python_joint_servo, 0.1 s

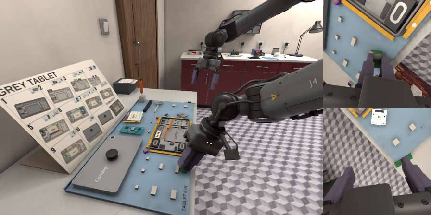R joints -58 -6 12 123 -35 -52 -30, 110 -213 144, 18 21 -96, 76 -65 0, 94. L joints -6 33 -78 89 46 -48 -36, 211 185 32, 47 12 -88, -86 -16 -48, 16. Torso joints 727. Base. Camera 254 511 395, 7 -88 -47, -100 -8 -1
right.servo_j([-1.005, -0.098, 0.208, 2.143, -0.605, -0.903, -0.530])
right.gripper.move(0.094)
left.servo_j([-0.111, 0.581, -1.363, 1.560, 0.801, -0.843, -0.624])
left.gripper.move(0.016)
torso.move(0.727)
base.move(0.000, 0.000, 0.000)

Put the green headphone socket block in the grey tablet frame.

left.servo_j([-0.114, 0.585, -1.369, 1.575, 0.816, -0.849, -0.635])
left.gripper.move(0.013)
